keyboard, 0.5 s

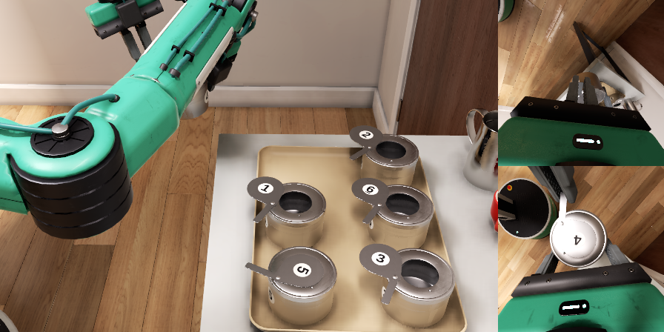R -100 538 858, -31 91 28, 67 0 75, 86. L -173 510 912, 32 94 -13, 86 -23 46, 11. Camera 663, 0 63 78, 100 0 0

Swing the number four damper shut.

R> x8 L> d6 r1 w5 i3 e10 l1 x1
